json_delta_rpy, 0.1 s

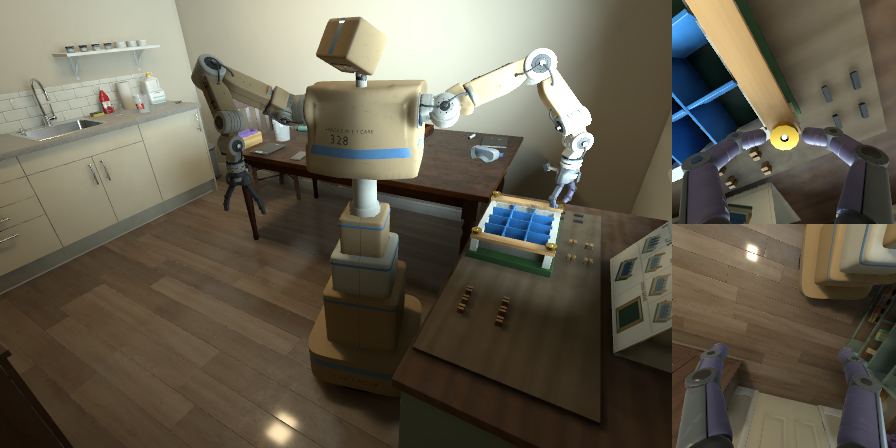R 295 -367 148, 0 0 -100, 0 100 0, 126, tips 0 -74 146, 0 74 147. L -14 696 99, 0 1 -100, -76 65 0, 37, tips 0 27 130, 0 -26 131. Base. Camera 1280 303 713, -82 -28 -49, -29 96 -6

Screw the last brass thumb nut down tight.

{"left": {"position": {"x": -0.1, "y": 0.3, "z": -0.4}, "rotation": {"roll": -0.1, "pitch": -0.2, "yaw": 12.6}}}
